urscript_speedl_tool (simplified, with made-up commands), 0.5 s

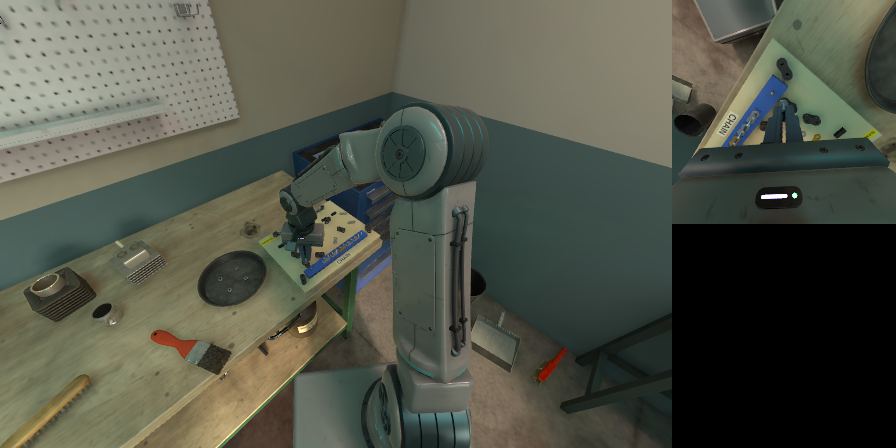R -90 572 451, 0 100 0, -100 0 7, 4. Base. Camera 643, 0 70 72, 100 0 0

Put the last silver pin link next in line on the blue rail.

speedl(in_tool([-0.002, -0.051, 0.008, 0.00, 0.00, 1.10]), a=5)
rq_move(255)
set_base([0.000, 0.000, 0.000])
